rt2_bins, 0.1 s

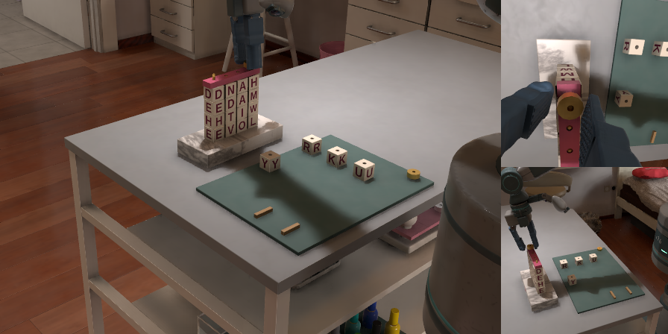R 722 -9 183, -18 3 -98, -98 13 18, 33. Base. Camera -387 827 679, 70 -53 -47, -59 -81 2

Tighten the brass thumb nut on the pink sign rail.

0 129 125 128 128 128 171 161 128 128 128
